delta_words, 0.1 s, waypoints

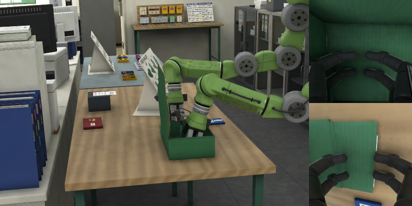R 74 600 1856, 2 97 -25, -9 25 96, 44, tips 19 -29 131, 18 30 130, -18 30 130, -18 -30 131. L 98 597 1554, -34 94 -3, -9 0 100, 13, tips 19 15 131, 18 -14 130, -18 -14 130, -18 14 130. Base. Camera 605, -1 26 97, 100 4 0

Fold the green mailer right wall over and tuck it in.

R right 1 down 4 near 10 tipaway 0 close 12t500500500i500499501m500499500r500500500 L right 1 down 14 tipaway 0 open 1t500500500i500500500m500496506r500507506 B500500500
